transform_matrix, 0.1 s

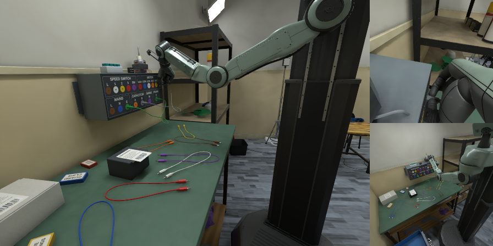R 161 -798 1111, 13 -46 -88, -97 -24 -2, 0, tips 21 43 129, 25 66 132, 8 54 76, -14 52 67. Base. Camera 868 90 1173, -69 -67 -28, -69 73 -3
matrix: 0.203 -0.971 0.125 0.161 -0.858 -0.238 -0.455 -0.798 0.472 -0.015 -0.881 1.111; gripper: 0.000; thumb: 0.021 0.043 0.129; index: 0.025 0.066 0.132; middle: 0.008 0.054 0.076; ring: -0.014 0.052 0.067
base: 0.000 0.000 0.000

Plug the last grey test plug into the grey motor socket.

matrix: 0.199 -0.972 0.124 0.161 -0.859 -0.234 -0.456 -0.799 0.472 -0.015 -0.881 1.110; thumb: 0.021 0.046 0.127; index: 0.025 0.063 0.130; ring: -0.014 0.051 0.068
